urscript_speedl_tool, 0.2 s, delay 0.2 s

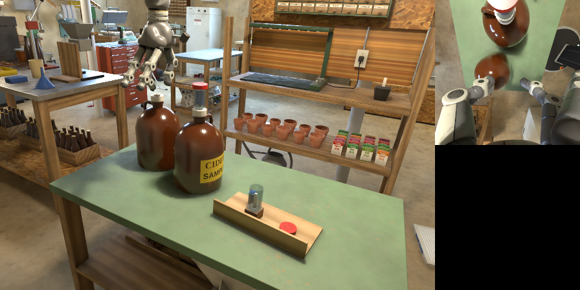R -172 204 926, 0 100 1, -46 1 -89, 52, tips 0 -39 176, 30 124 157, 0 37 178, -30 122 159. Base. Camera 538, 2 41 91, 100 -4 0

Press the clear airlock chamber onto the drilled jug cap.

speedl(in_tool([0.141, 0.192, 0.021, -0.02, 0.00, -0.79]), a=5)
rq_move(169)
set_thumb([0.000, 0.000, 0.000])
set_index([0.000, 0.000, 0.000])
set_middle([0.000, 0.000, 0.000])
set_ring([0.000, 0.000, 0.000])
set_base([0.000, 0.000, 0.00])
